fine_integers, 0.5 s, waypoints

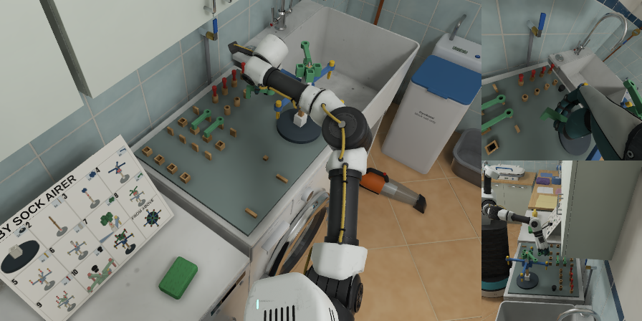R 435 -744 1055, 12 14 -98, 21 -97 -11, 9, tips 15 33 124, 24 58 125, 6 58 126, -10 43 56, -22 41 51. Base. Camera 97 148 1901, 25 -56 -79, -91 -40 0
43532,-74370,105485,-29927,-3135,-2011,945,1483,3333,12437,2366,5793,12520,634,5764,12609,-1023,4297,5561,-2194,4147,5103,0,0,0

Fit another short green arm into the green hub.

35466,-74646,114975,-30007,5971,-2133,0,1593,4484,12112,2264,5286,12339,581,5052,12318,-1058,4245,5612,-2120,4063,5175,1,-5,-3
